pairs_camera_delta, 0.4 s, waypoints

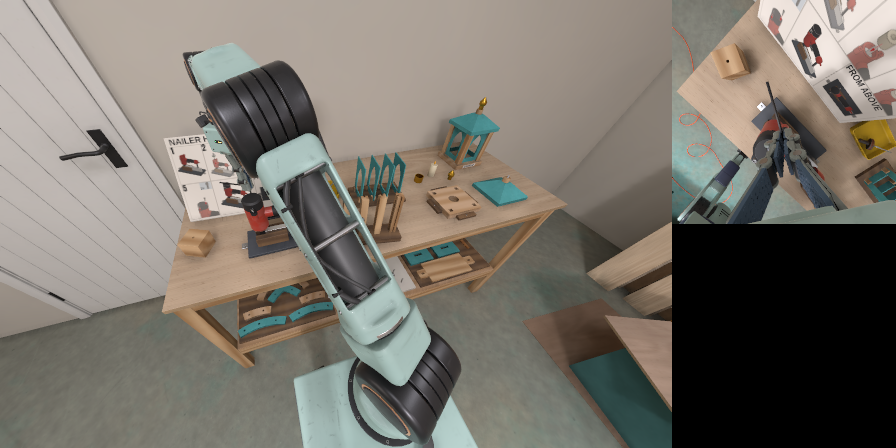R -263 -119 659, 0 69 73, 19 -71 68, 3. Base. Camera 618, 0 -69 -72

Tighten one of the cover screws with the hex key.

position x=+0 y=-4 z=-4 rotation rx=-0.1 ry=-0.6 rz=-1.0 grip=-3 | base forward=+0 left=+0 turn_left=+0.0
